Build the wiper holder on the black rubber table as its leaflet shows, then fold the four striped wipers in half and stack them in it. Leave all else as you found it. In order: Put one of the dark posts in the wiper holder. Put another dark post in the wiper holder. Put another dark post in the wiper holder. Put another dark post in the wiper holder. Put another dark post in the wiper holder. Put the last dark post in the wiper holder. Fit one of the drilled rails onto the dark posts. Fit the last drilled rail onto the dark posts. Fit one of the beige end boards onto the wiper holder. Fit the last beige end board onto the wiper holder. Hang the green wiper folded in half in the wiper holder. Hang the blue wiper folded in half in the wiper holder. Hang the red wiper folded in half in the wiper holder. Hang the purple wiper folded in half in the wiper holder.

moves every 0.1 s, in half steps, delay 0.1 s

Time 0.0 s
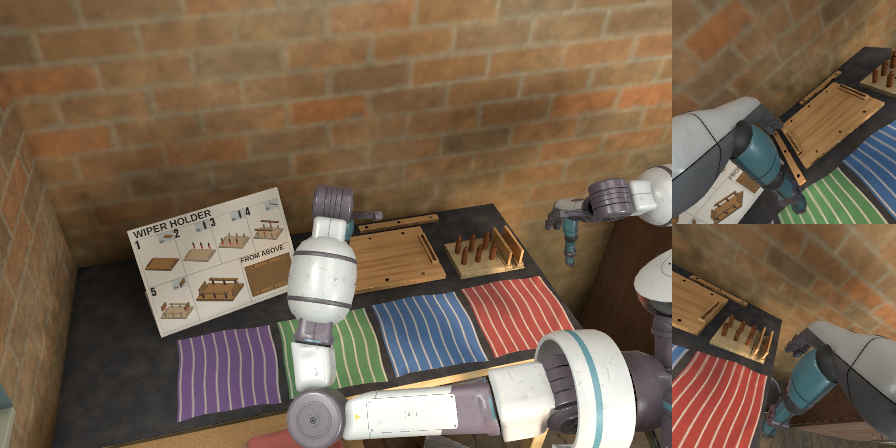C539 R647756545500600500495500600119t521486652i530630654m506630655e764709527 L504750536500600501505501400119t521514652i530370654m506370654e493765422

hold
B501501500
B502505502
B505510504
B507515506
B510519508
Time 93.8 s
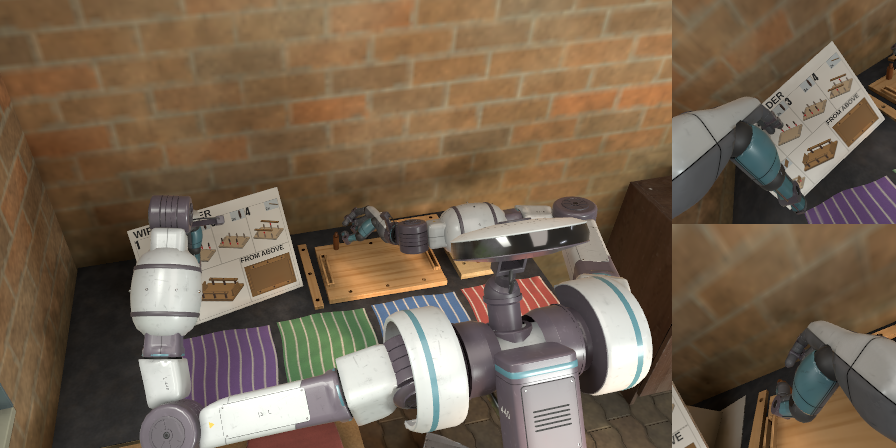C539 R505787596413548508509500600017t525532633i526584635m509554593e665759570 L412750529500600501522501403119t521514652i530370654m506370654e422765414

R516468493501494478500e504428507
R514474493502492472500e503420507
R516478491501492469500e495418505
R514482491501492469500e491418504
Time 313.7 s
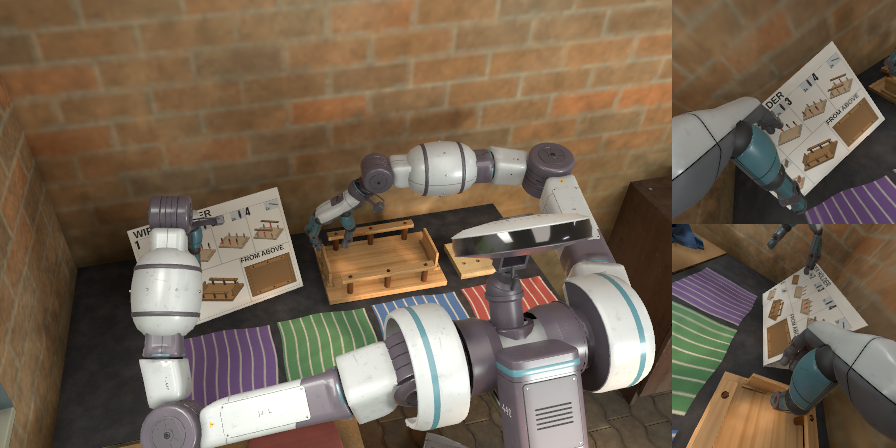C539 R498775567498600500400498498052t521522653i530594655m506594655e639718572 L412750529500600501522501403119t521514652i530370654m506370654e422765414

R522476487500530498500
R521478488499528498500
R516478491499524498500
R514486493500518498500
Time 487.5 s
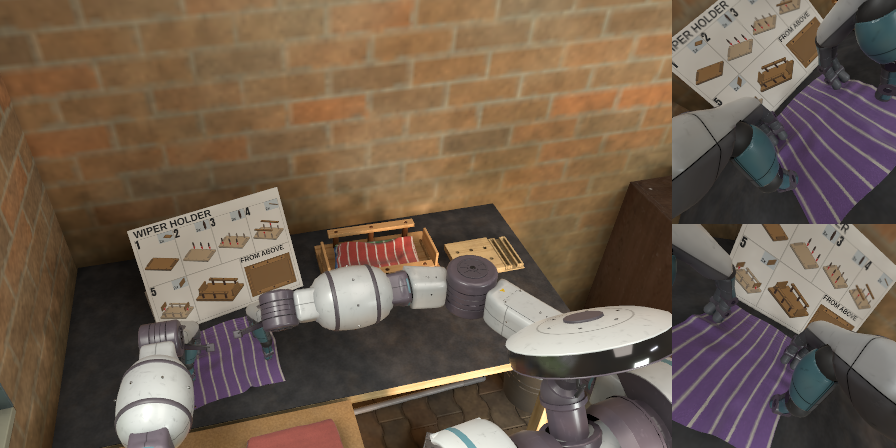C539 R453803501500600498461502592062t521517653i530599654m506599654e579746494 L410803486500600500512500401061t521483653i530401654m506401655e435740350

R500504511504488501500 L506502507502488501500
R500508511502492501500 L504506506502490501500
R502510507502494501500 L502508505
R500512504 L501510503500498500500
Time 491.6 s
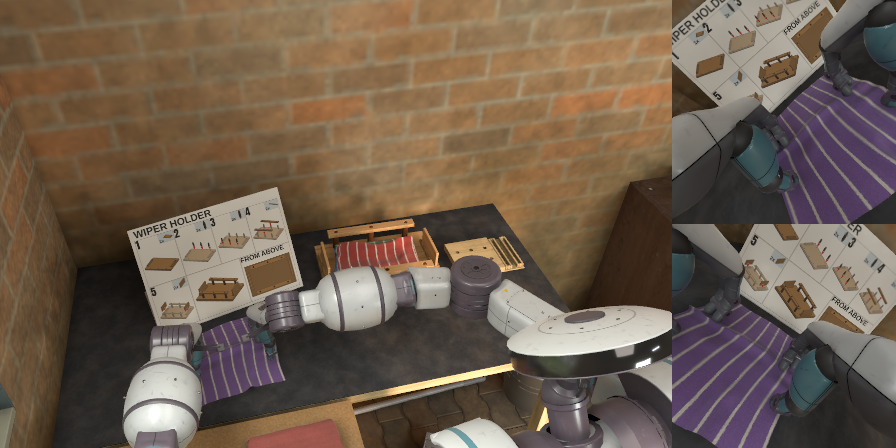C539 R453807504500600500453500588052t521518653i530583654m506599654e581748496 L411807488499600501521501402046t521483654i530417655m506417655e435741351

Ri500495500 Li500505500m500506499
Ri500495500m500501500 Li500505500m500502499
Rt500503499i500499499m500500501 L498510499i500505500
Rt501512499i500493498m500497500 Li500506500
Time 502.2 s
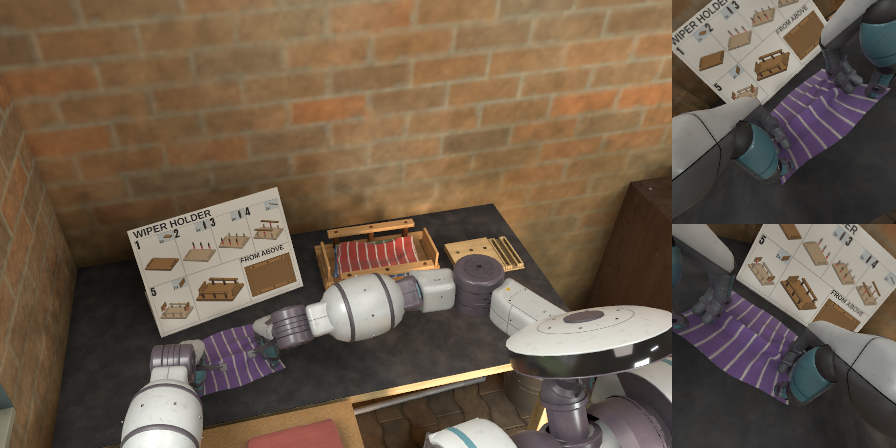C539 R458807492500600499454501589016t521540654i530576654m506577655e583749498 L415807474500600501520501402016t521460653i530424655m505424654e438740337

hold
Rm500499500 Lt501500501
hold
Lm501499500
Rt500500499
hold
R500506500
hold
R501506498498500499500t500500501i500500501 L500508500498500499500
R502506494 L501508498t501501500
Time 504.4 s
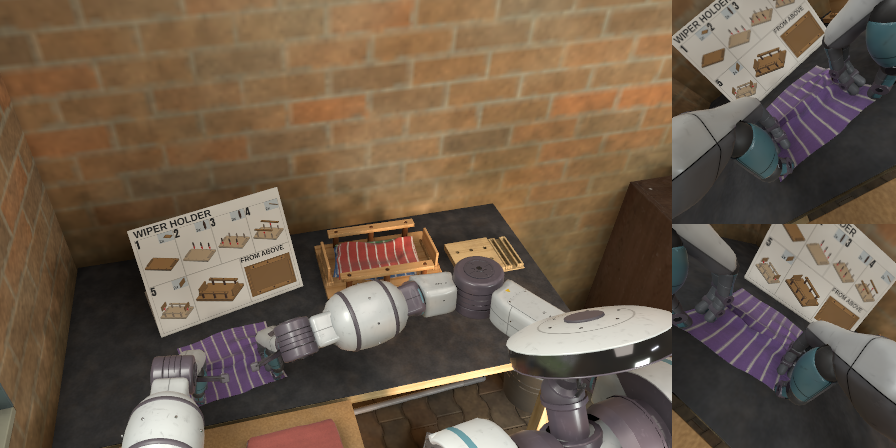C539 R461807482500600499454501589014t521541653i530573653m506577655e583750497 L417807466500600500520500402017t522460653i529423655m505423654e440738329

R505506476 L505506476t499500500i500501500
R505506476t501498500m500497499 L505508476i500498501m501503500
R505506476t500499500 L504508478i500497501
R507506475t500501500 L502508477i500497501m501504500
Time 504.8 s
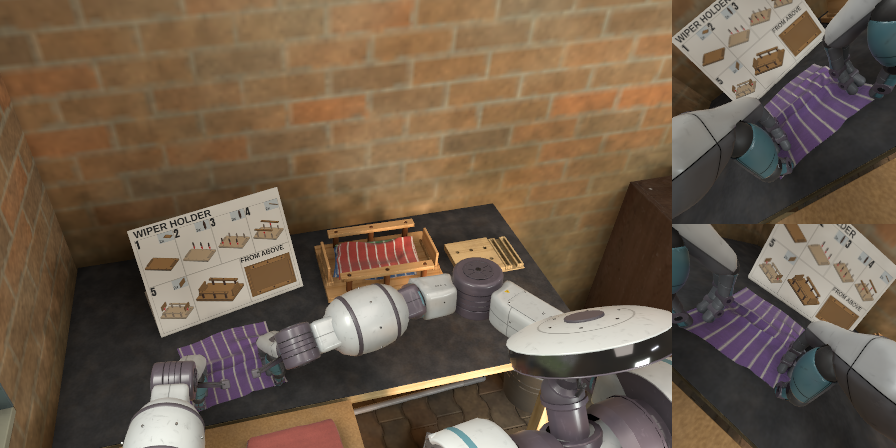C539 R462807478500600499454501589017t521539653i530576654m506578655e583751497 L418807462500600500519500402016t521460653i530427654m505421655e441738325

R507506477t500501500 L504508478m500505499
R506506479m500497500 L504508478
R503506480 L503508480m500505499
R503506482 L503508482
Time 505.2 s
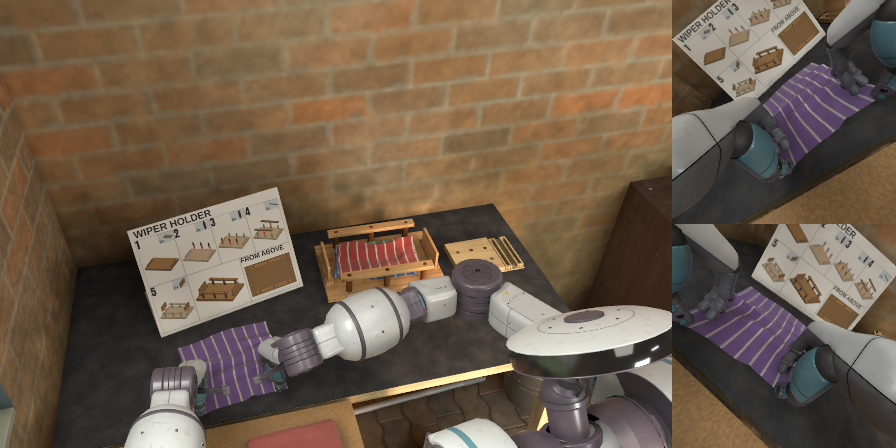C539 R463807474500600499454501589016t521540653i530576654m506577654e583751497 L419807459500600500519500402016t521460653i530423655m506424655e442737322

R504506484 L502508484i500504499m500499500
R502506488 L501508485
R502506490m500496499 Li500506498
L501508492i500507498m500499500
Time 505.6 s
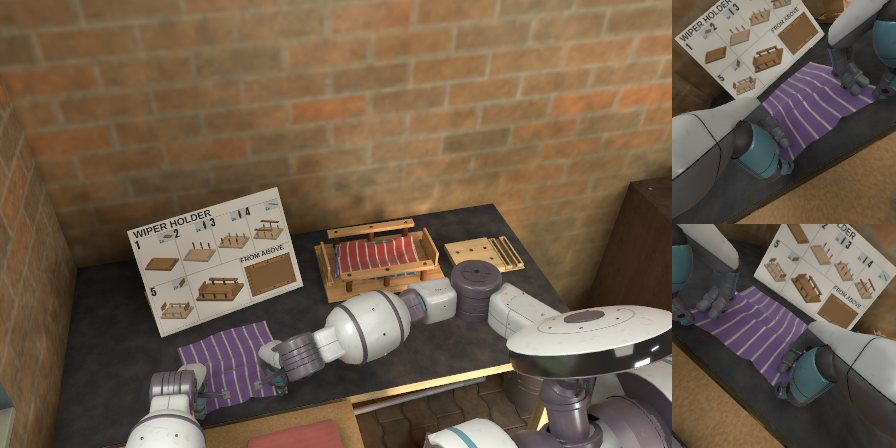C539 R464807471500600499454501589016t521540653i530576654m506577655e582752496 L419806456500600500520500402017t521460653i530420655m506425654e443736320

hold
R501506498m501497499 Li500506499
R501506498498500499500 Lt500501500i500501500
Li500498500
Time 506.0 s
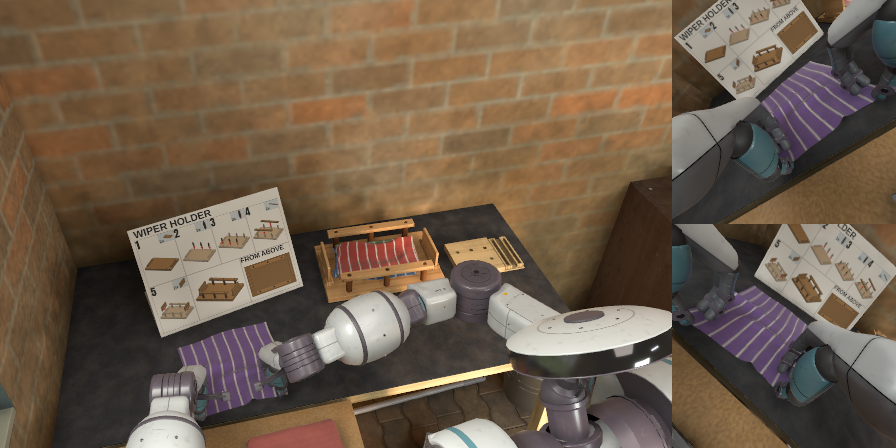C539 R464807471500600499454501589014t521540653i530576654m506574654e582752496 L419807455500600500520500402014t521459653i530427654m506423654e443736319

Rm500501500 Li500497501
Rm500502501
Rm499503501 Lm499501501
hold
L500508500498500499500
L498508499496500499500
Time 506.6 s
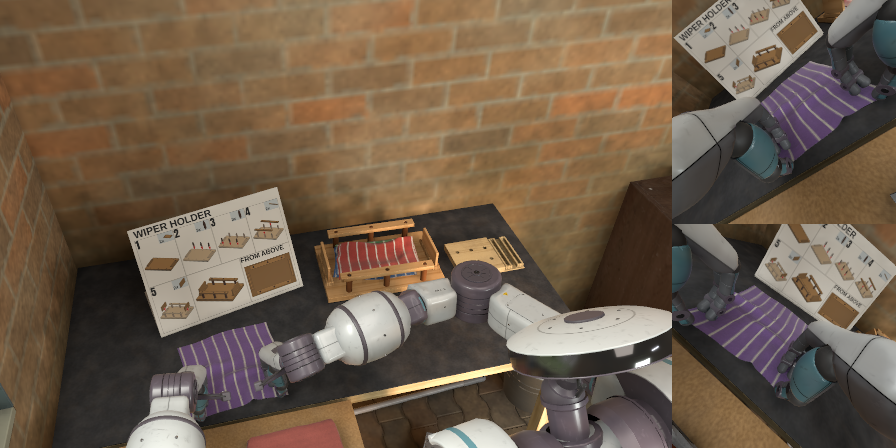C539 R464807470500600499454501589015t521540653i530577655m506575654e582752496 L420807455500600500519500402016t521460653i530424655m505423655e443736319

R500506500m500502501 L499508497494500498500
L500508496
R501508498 L498508493496500499500m501500500
Rm500503501 L500508489
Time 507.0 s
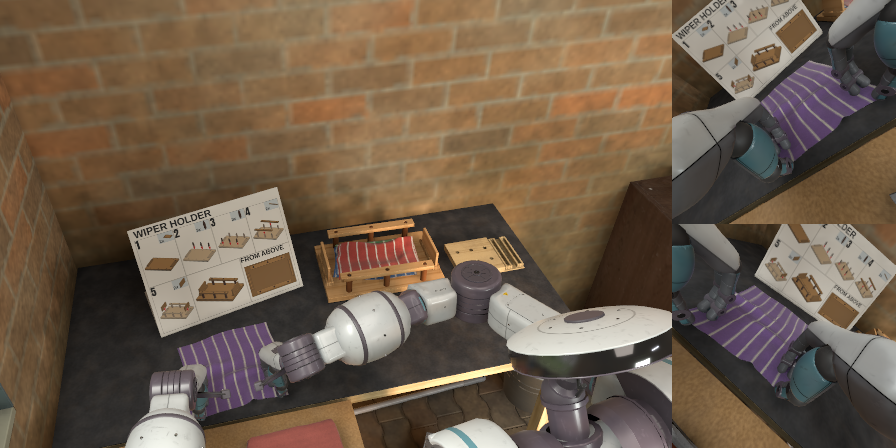C539 R464807470500600499454501589016t521540653i530577655m506575654e582752496 L420806455501600498519498402016t521460653i530424655m505424655e443736320

R503506497 L500508487
R503506497i500498500 L501508485
R503506497 L501508485m500503499
L500508487m500504499
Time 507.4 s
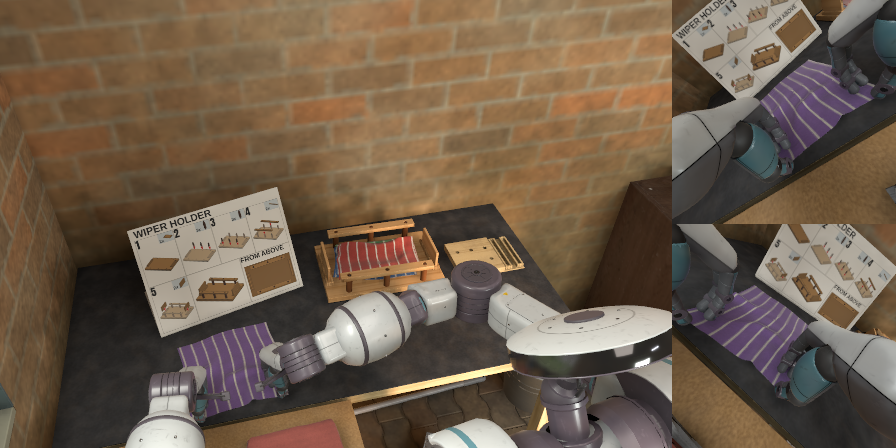C539 R464807470500600499454501589017t521540653i530576655m506577654e582752496 L420806454501600498519498402017t521460653i530424655m506421655e443736319

R503508497 L500506487
L500506489
R503506499i500501500m500499500 L499508491i500503499m499500500
R503506499m500498500 Li500504499m500499500
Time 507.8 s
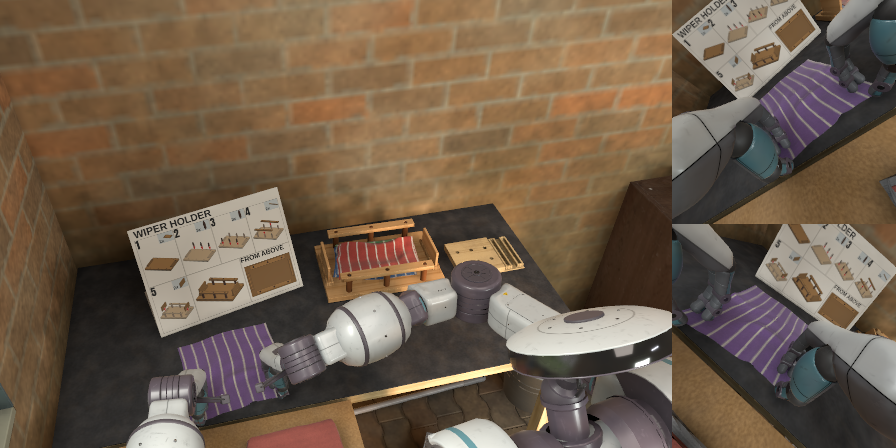C539 R464807469500600499454501589017t521540653i530576655m506579655e582752496 L420806452501600498519498402017t521460653i530421655m506425654e444736317

Rm500497500
Li500506498
Rm500496500
Li500506498
Rm500496500 Li500505499
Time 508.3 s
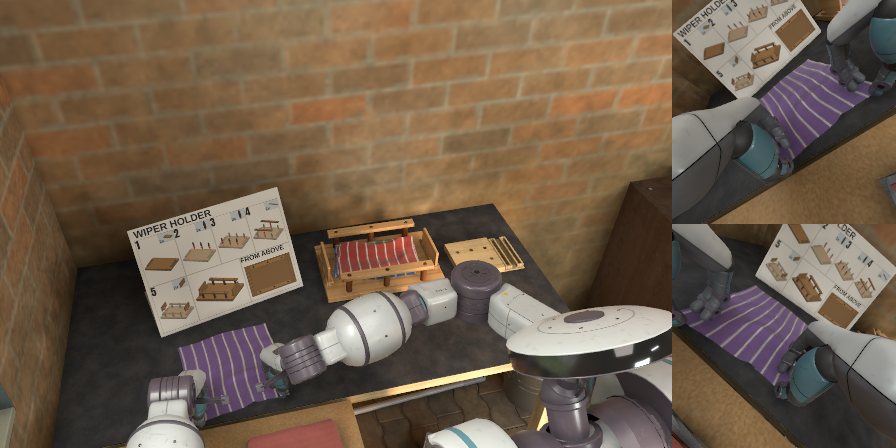C539 R465807469500600499454501589017t521540653i530577655m506579655e582752496 L420807451501600498519498402016t521460653i530423654m506424654e444735317

Rm500496499 Lm500500501
Rm500496499
Rm500496499 Li500501500
Rm500496499
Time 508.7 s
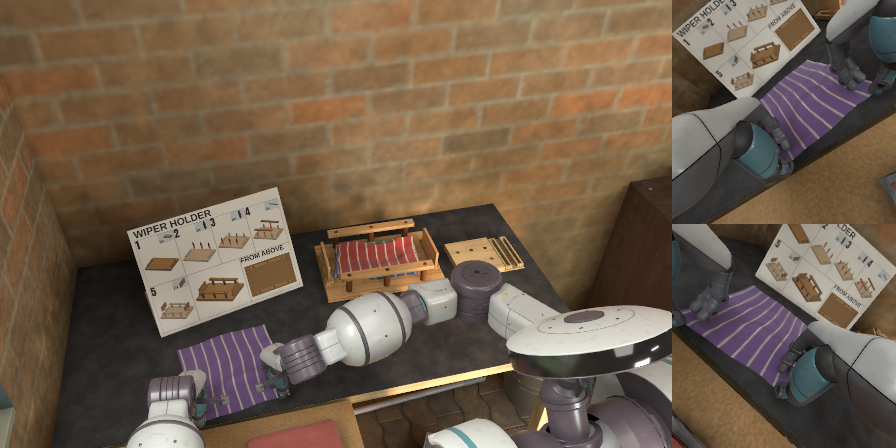C539 R465807469500600499454501589016t521540653i530577655m506577655e582752496 L420807451501600498519497402015t521460653i530427654m506424654e444735317

Ri500499500 Li500497501m499500501
hold
R500504500m500502500 L499504497
R500502500i500498499 L499502497
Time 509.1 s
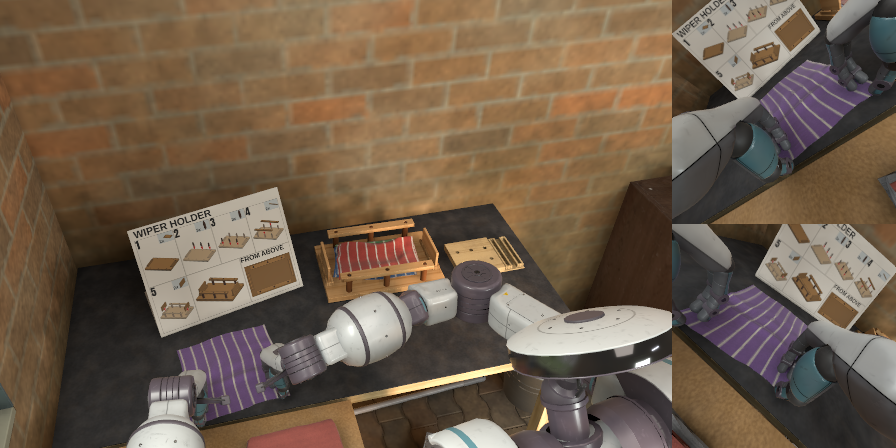C539 R465807469500600499454501589015t521540653i530577655m506573654e582752496 L420806451501600497519497402016t521460653i530425654m505424655e444735317

R500496500m500503500 L499496497
R500490500 L498492499
R501484503 L498486499
R501482503i500501500 L499482502m501500499
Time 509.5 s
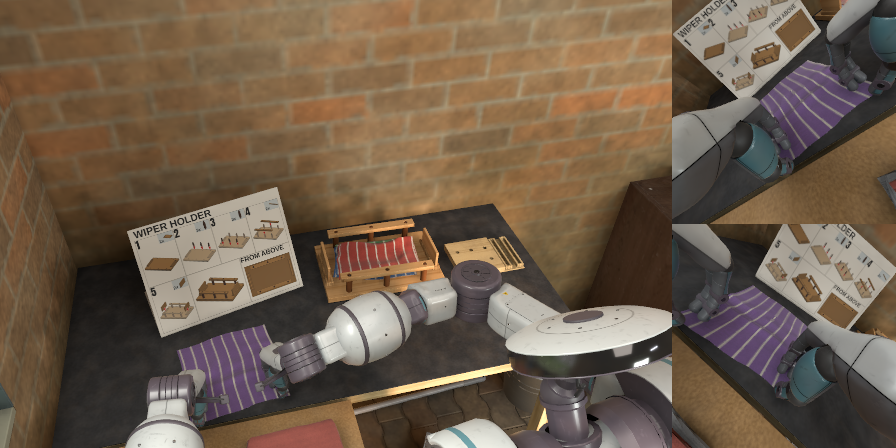C539 R465806469500600498454502589015t521540653i530575654m506576654e582752496 L420805451501600497519497402016t521460653i530424654m505423655e444735316

R501486503 L499486502
hold
hold
R496500505t500499500i500501500m500501500 L498498506t500501500i500498500m500499500
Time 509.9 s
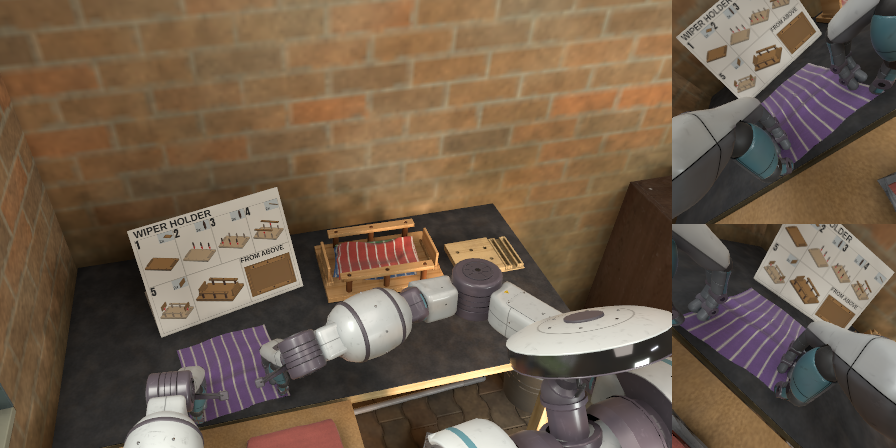C539 R465804470500600498454502589016t521540653i530576654m506576654e583751497 L420803451501600497519497402016t521460653i530424654m506424654e444735317

R493498512t500495500i500505500m500505500 L497496514t500505500i500495500m500496500
R492496522t500494500i500506501m500506501 L495494524502500501500t500506500i500493500m500494500
R489494528502500501500e501488503 L493494529
R487492536t500497500 L493494536503498503500
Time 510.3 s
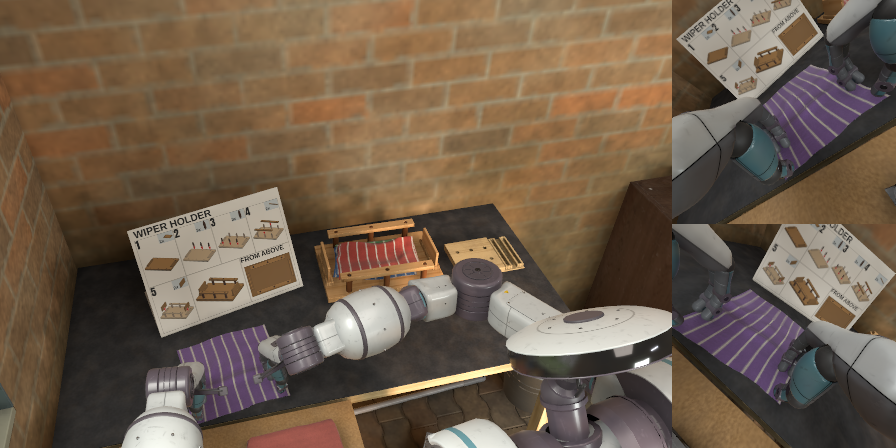C539 R464803472501600498454502589025t521535653i530581655m506581654e582751497 L419802454501600498519498402025t521465653i530419654m506419654e443736319

R484492537i500501500m500501500 L491492541503498503500
R483494540502498501500 L490494543504498501500
R484496543 L489496545
R484500543 L489500545502500501500
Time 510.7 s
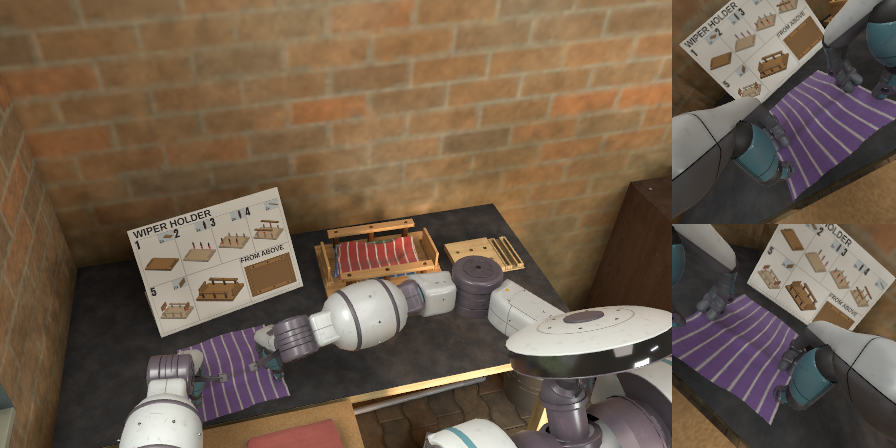C539 R460802480501600500454501589028t521534653i530582655m506582655e582749497 L417801463500600500520500402028t521466653i530417655m506418654e441737325

R486502544e502496501 L489502547
R486504544e502494501 L488506544
R485506541e500496500 L490506543502498501500
R488512532 L492512533
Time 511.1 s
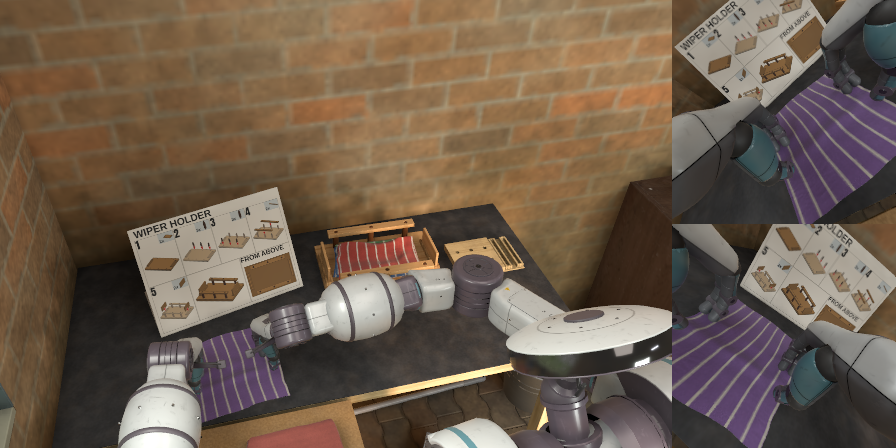C539 R457802489501600500453501588029t521534653i530583655m506583655e582748497 L415801472500600500520500402028t521466653i530417655m506418654e438739334

R492516522 L495516524
R495516513 L495518513
R498516506 L497516507
R499510502
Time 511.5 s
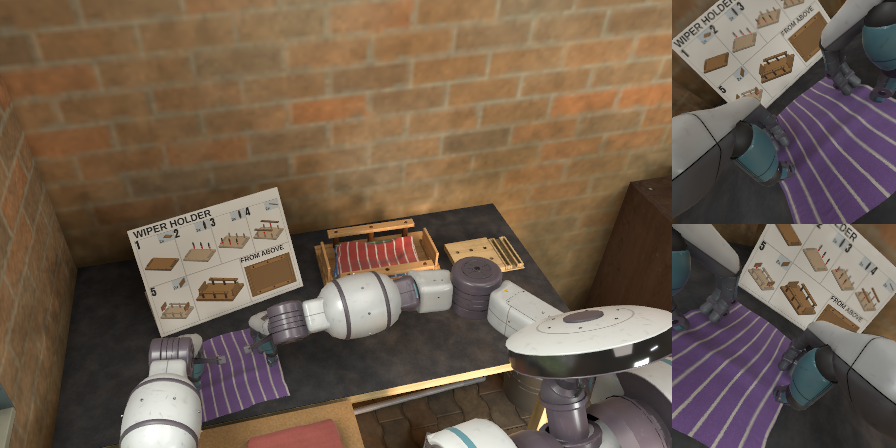C539 R456805493501600500453500589029t521534653i530583655m506583655e582749496 L414805477500600501521501402028t521466653i530417655m506417654e437740339

hold
R500500500
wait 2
R500502500 L500502500
R500504500 L500506500
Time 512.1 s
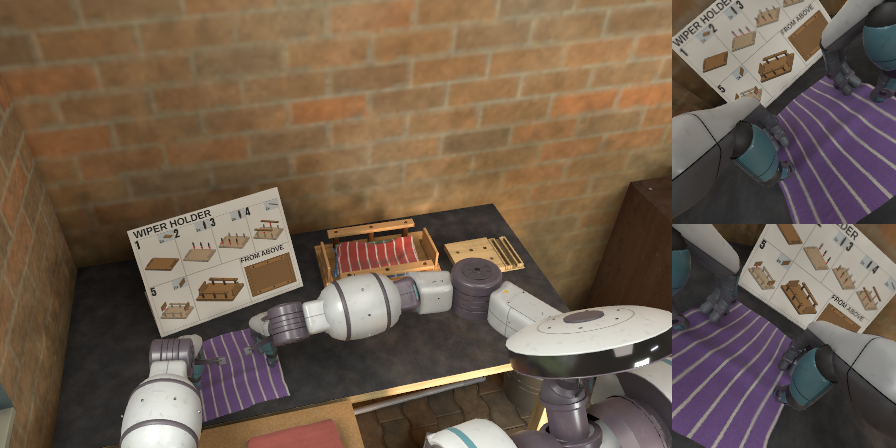C539 R456806493500600500453500589029t521534653i530583655m506583655e582750496 L414805477500600501521501402028t521466653i530417655m506417654e437740339

R500506500 L500508500
R500506500 L500508500
R500506500 L500506500
R500506500 L500506500
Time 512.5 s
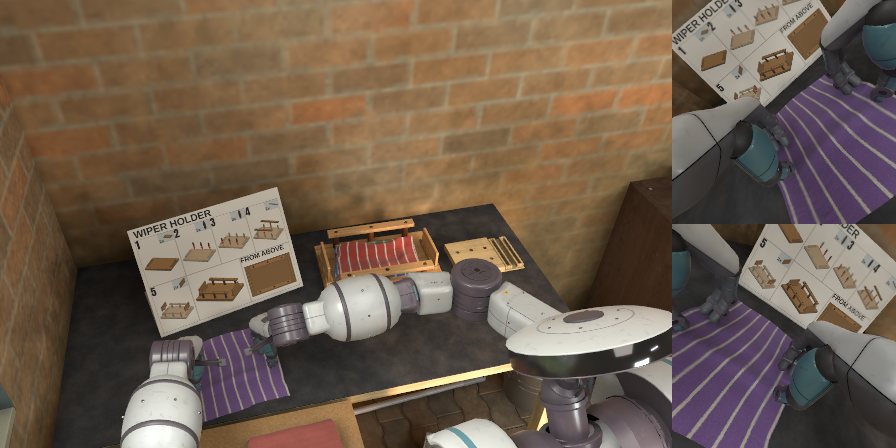C539 R456807493500600500453500588029t521534653i530583655m506583655e582751496 L414807477500600501521501402028t521466653i530417655m506417654e437741339

R500508500 L500508500t501501500
R500508500
R500508500500498500500
hold
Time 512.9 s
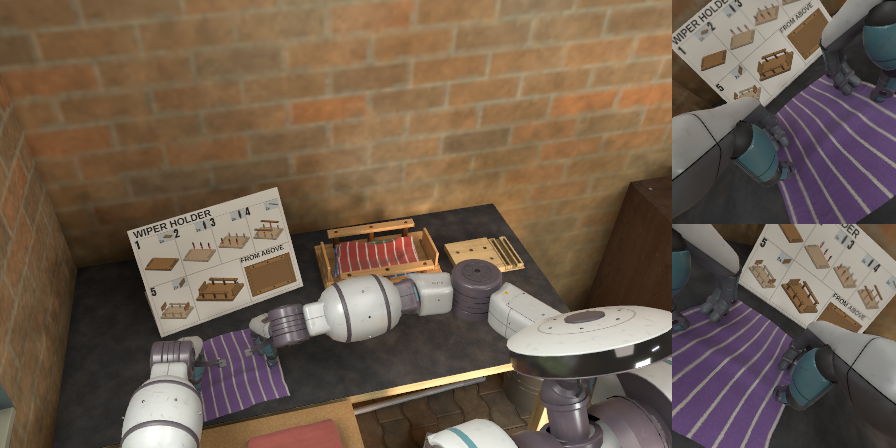C539 R456807493500600500453500588029t521534653i530583655m506583654e582751496 L414807477500600501521501402028t521466653i530417654m506417654e437741339

R500508500500500500500 Lt501501501
hold
Rt500499500
Ri500500499
Lt502502500
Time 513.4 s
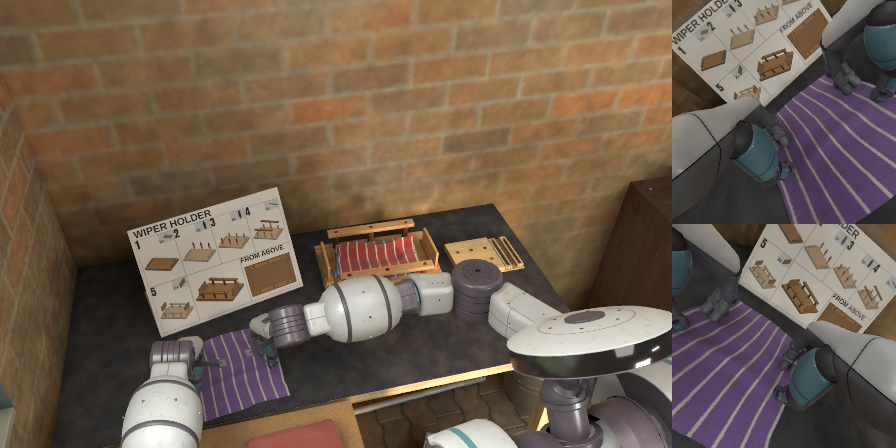C539 R456807493500600500453499588029t521534653i530583655m506583654e582751496 L414807477500600501521501402028t521466653i530417654m506418654e437741340

Rt500501500i500497500m500498500 L500508500t501499500i500501500m500501500
Rt500504500m500495500 Lt501495500i500505500m500505500
Lt501496500
Ri500495500m500499500 Lt501495500m500505500
R498506499t500504500i500494500 Lt501499499i500501499m500505500
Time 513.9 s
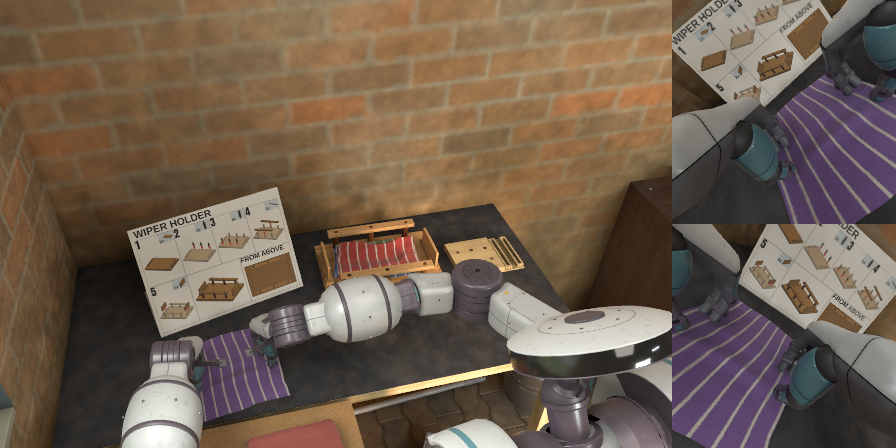C539 R456807494500600501453499588024t521536653i530580655m506582655e582751496 L414807477500600501521501402024t521465654i530419655m506422654e437741339

Rt500504500m500501500 L500508500m500505500
R498508499t500504500i500493499 Lt501499500i500499500m500505500
Rt500504500i500498499 Lt501500500m500505500
R501508498t500504500 Lt501500500i500499500m500505500
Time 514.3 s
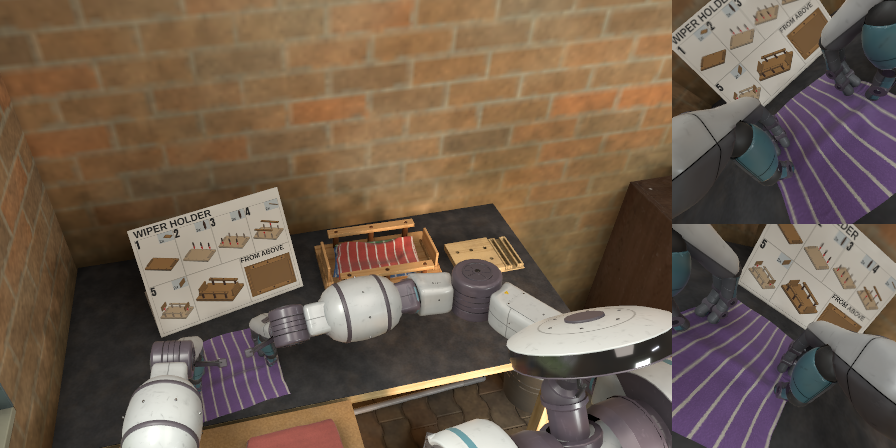C539 R456807494499600501453499588020t521540653i530578655m506582655e582751496 L414807477500600501521501402022t521465653i530420654m506427654e437741339

R501506498t500504500 Lm500505500
Rt500504500 Lm500505500
Rt500504500 Li500498501m500505500
Rt500505500 Lm500506500
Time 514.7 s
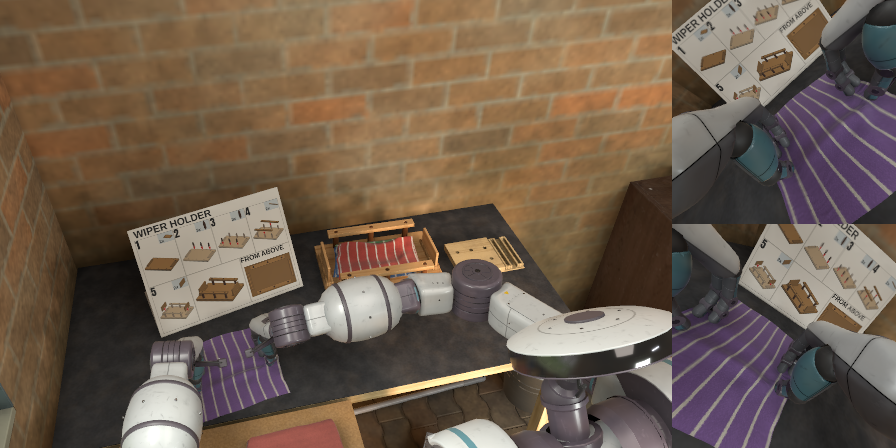C539 R456807493500600501453499588017t522543654i530577655m506583655e582751496 L414807477500600501521501402019t521465653i530419654m506432655e437741339

R499508502t500506500 Lt501496500i500501500m500502499
Rt500506499 Lt501487497i500507498m500504497
R499508502t500507499 Lt502480495i500512496m500506496
R499506504t500508499 L500508500t502480494i500514496m500506497
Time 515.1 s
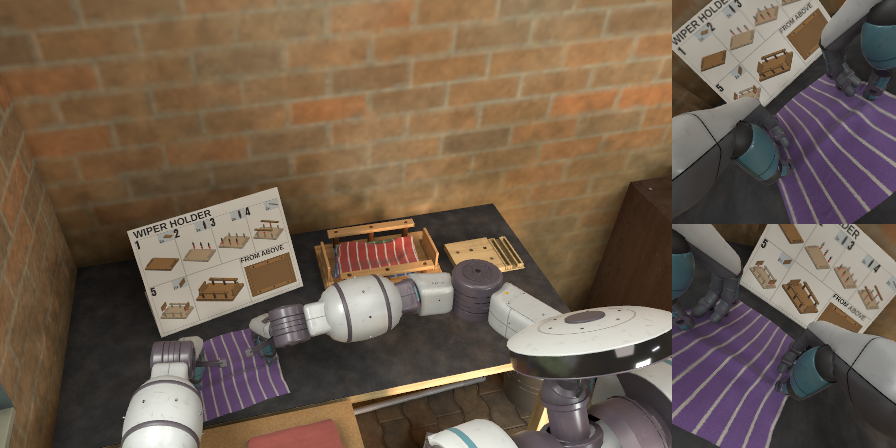C539 R456807493500600500453500588014t521545654i530577655m506583655e582751496 L414807477500600501521501402010t522459652i530421654m506436653e437741339

hold
Rt500508499 L499504502i500505499m500503499
R499502502500500500500t501508497i500498499m500498499 L499502502t498514505i500492503m500497503
Rt502515495i500493498m500495498 Lt498510505i500495503m500499503
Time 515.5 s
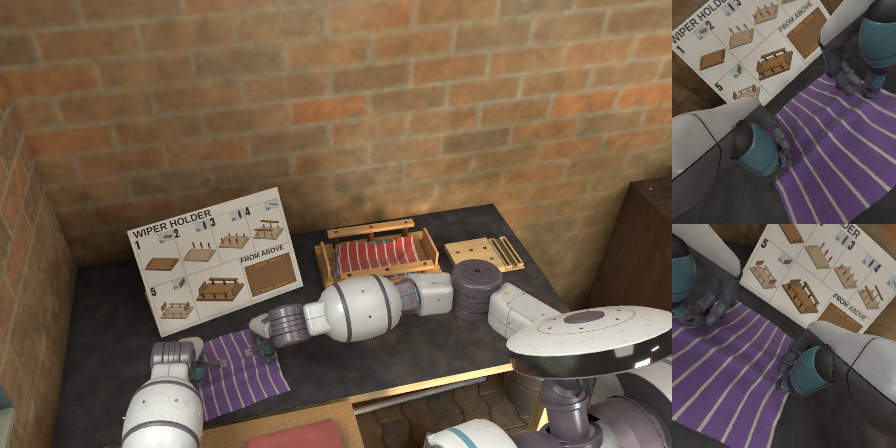C539 R456807493500600500453500588010t521549654i530576654m506583655e582751496 L414807477500600501521501402000t523446648i530430652m506440652e437741339

Rt502520492i500488496m500493497 L500502500t498507504i500496503
R500500500t502517493i500489497m500494498 Lt499500502i500499502
Lt499499501i500501501
Ri499490497 Lt499498501i500503501
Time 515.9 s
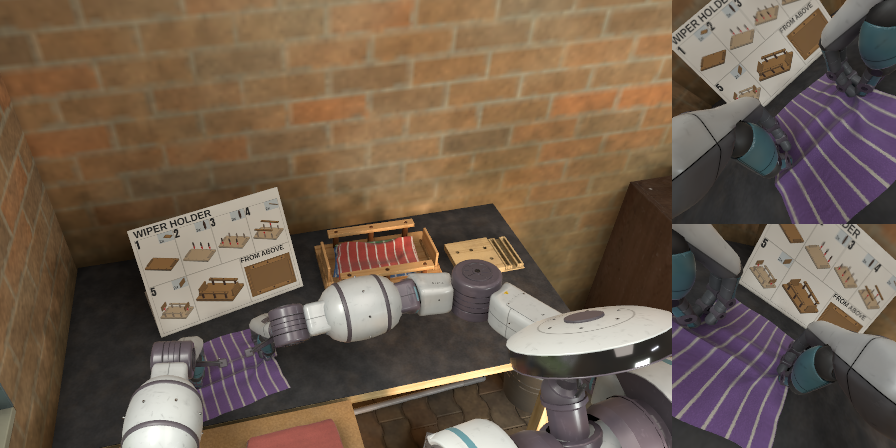C539 R456807493500600500453500588000t522560650i530573654m506576652e582751496 L414807477500600501521501402000t522452653i530428654m506440654e437741339

Rm500499500 Lt499496500i500504500
Rt502513495i499489496 L500504500i500505500
L500500500t500495500i500506500
R498498499 L501494498t500495500i500501500
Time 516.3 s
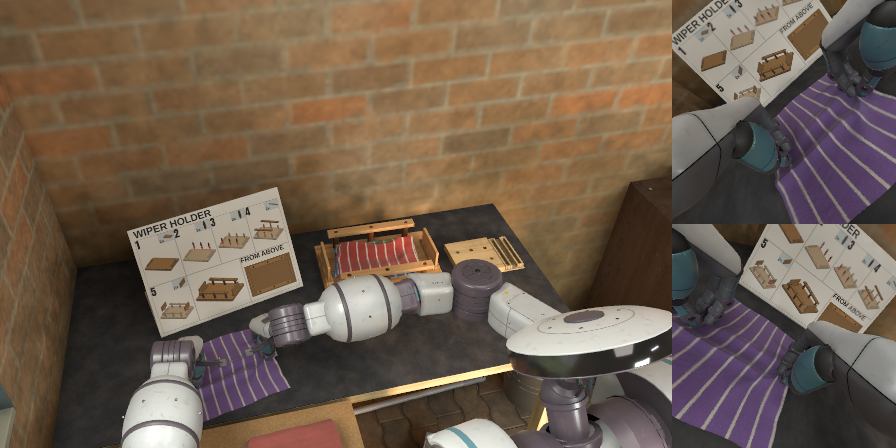C539 R456807493500600500453500588000t521561651i530573654m506575652e582751496 L414807477500600501521501402000t521450653i530430655m506439655e437741339

R500494500m500499500 L501488498t500496500i500503499m500501500
R500490500 L500482500t501490496i500508497m500504498
R500488500 L500480500t502483493i499514495m501507496
R500488500 L500482500t502479491i499516494m501508495
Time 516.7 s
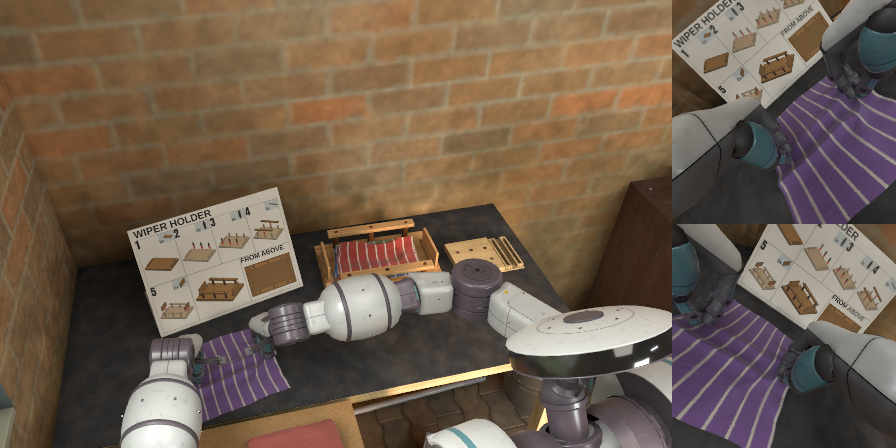C539 R456805493500600500453500588000t521561651i530573654m506574652e582751496 L414803477500600501521501402000t521447653i530434655m506439655e437740339

R500488500 L498484499
R498490499t500495503i500499501m500501503 L500488500
Ri500498501m500500503 Lt501498499i500503499m500497500
Rt500492502i500497501m500499502 Lt500501500i501501500m499496501
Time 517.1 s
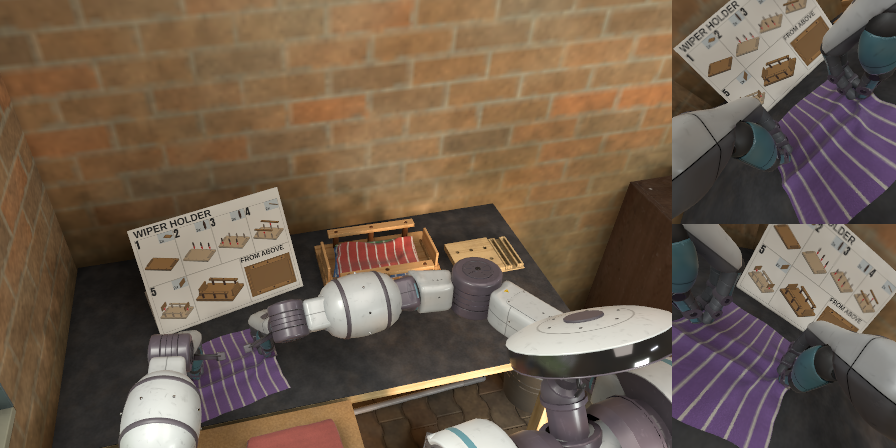C539 R455803493500600500453500588000t521559652i530574655m506575654e582750497 L414801477500600501521501402000t521446653i529434655m506440654e437740339

Ri500494500m500495500 Lt500502500i501500500m499496501
R500500500i500493500m500494500 L500500500t500500499
Ri500493500m500494500 Lm500499500
Ri500495499m500494500 Lt501495498i500503499m501501499
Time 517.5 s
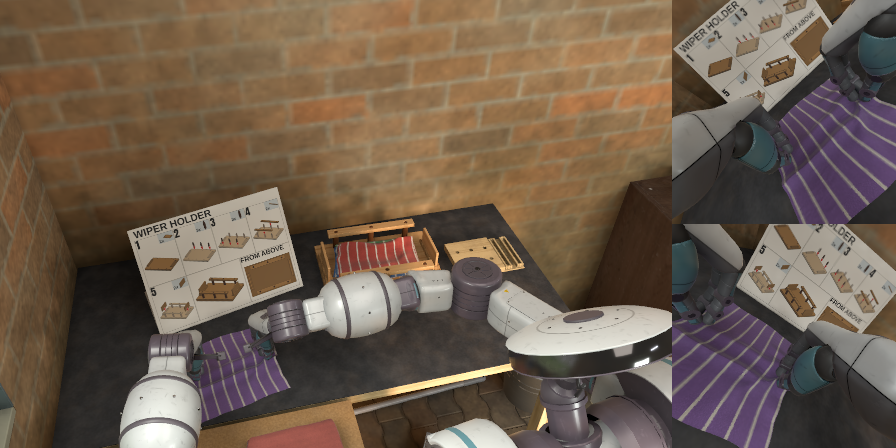C539 R455803493500600500453500588000t521552653i530568656m506570655e582750496 L414801477500600501521501402000t521449653i531433655m505436655e437740339

Rt501505498i500494498m500498499 Lt502487496i499509497m501504498
Ri500495498m500499499 Lt502484494i499511495m501505497
Rt501503499i500497499m500501499 Lt501492498i499505498m500502499
Rt501503499 Lt500499500i500501500m500499500
Rt501504499i499496499
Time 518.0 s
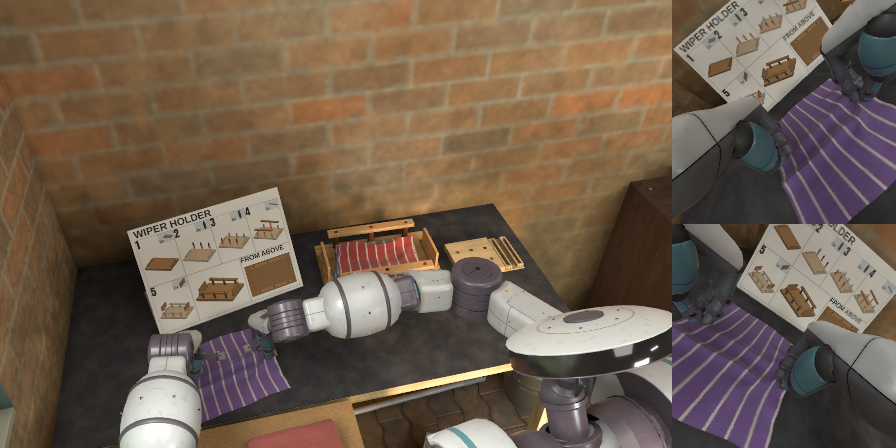C539 R455803493500600500453500588000t521552653i530565655m506567654e582750496 L414801477500600501521501402000t521447652i530434655m506437654e437740339

R499498502t501503499i499497499 L499500502t500500499i500501499
R499494504t501499499i500500499m500503500 L498498506t500504500i500498500m500497500
R496490509t501493500i500506499m500506501 L496498511t500510500i500493500m500492500
R494486515t501490500i500512501m500508501 L493496519t500513501i500490501m500491501
R492484522i500509501 L491496524i500492500m500492501
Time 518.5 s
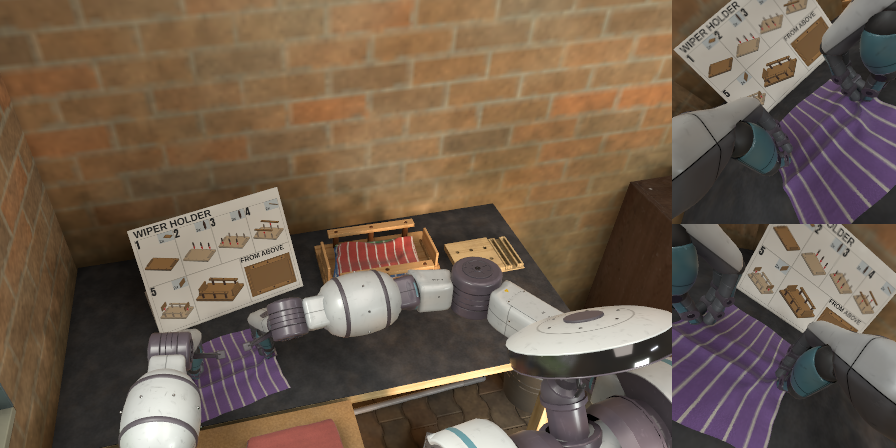C539 R455802494500600500453500588001t521548653i530568654m506571654e582749496 L413801478500600501521501402002t520453652i531430655m506431654e437740341

R489490530i500505500 L489498530t501505501i500496500
R487498536 L487504534t501501500
R485504539 L485506533
R485506541e491496495 L487506534
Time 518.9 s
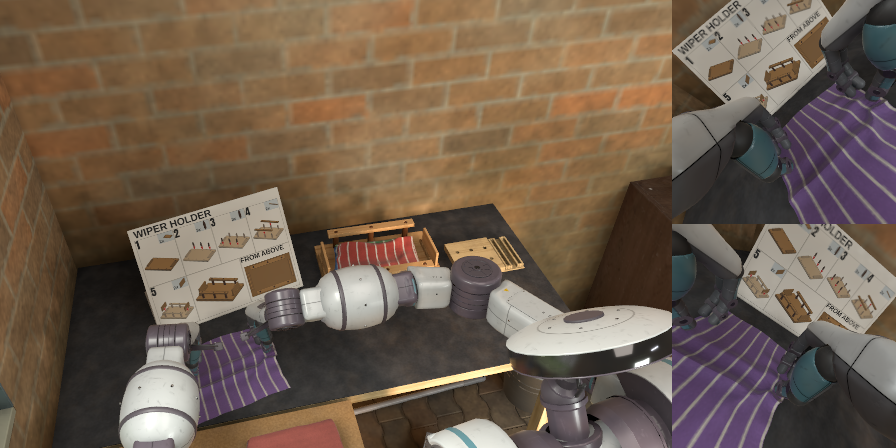C539 R453800499500600500453500588013t521541653i530575655m506575655e581748496 L411800483500600501521501402016t521461653i531424655m506425655e436741346

R485506541500500500500 L485504533t500499500i499501499
R485504541 L487504534
R485504539 L486504531497500501500
R489508536 L489508530
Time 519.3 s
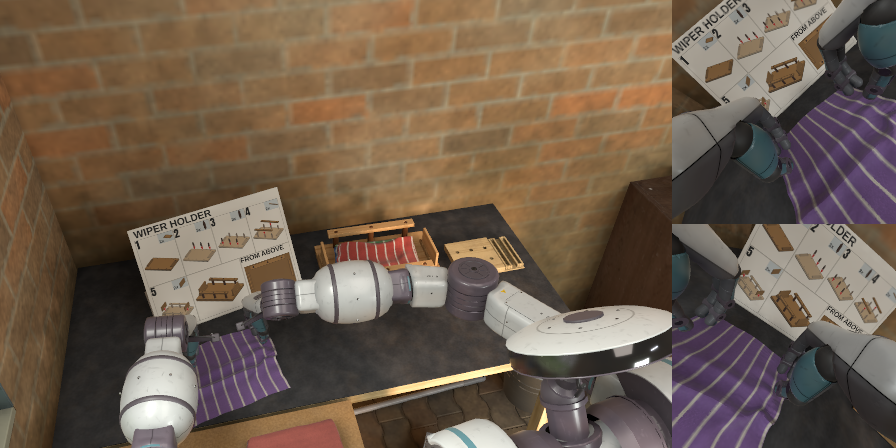C539 R450801508501600499453501588014t521541653i530575655m506575655e579748494 L408801490500600501521501402014t521460653i530425654m506425655e435743353

R489516528 L491512524
R493520519 L494518515
R496520509 L495516507502500501500
R498514506 L499512504
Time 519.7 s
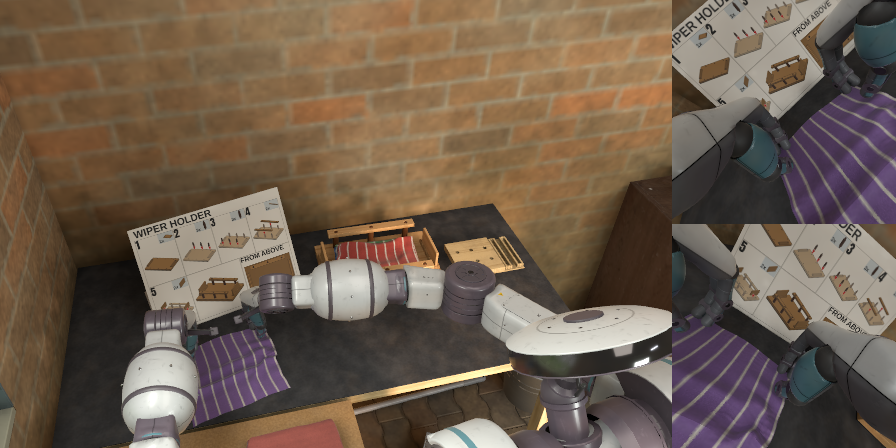C539 R448804514501600499453501588014t521541653i530575655m506575655e577750493 L407804495500600499521499402014t521459653i530425654m506425655e435745359

L499506502
hold
hold
hold
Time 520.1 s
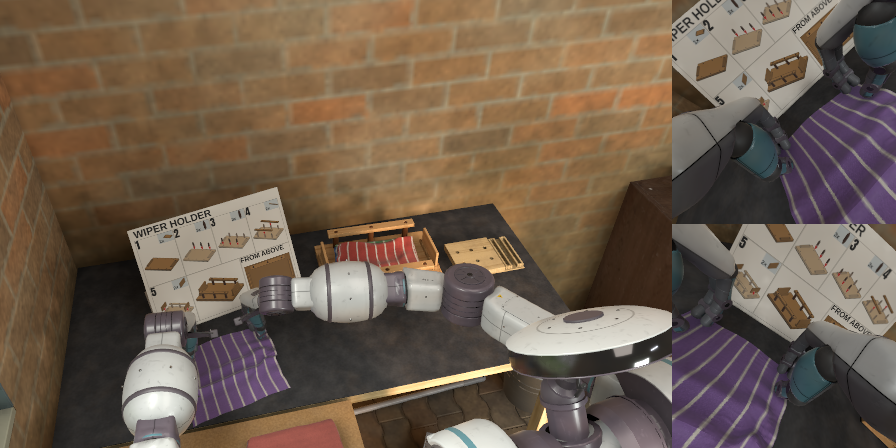C539 R447806514500600499453501588014t521541653i530575655m506575655e577751492 L406806495500600500521500402014t521459653i530425654m506425655e435745359

R500502500 L500502500
R500506500 L500504500
R500508500 L500506500
R500508500 L500508500
R500506500 L500508500
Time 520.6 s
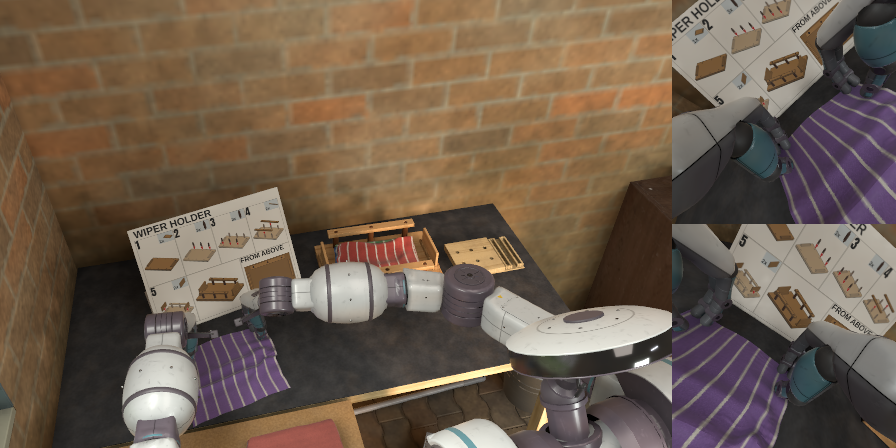C539 R448807514500600500453501588014t521541653i530575655m506575655e577751492 L406806495500600500521500402014t521459653i530425654m506425655e435745359

R500506500 L500508500
R500508500 L500508500i500500501m500499500
hold
hold
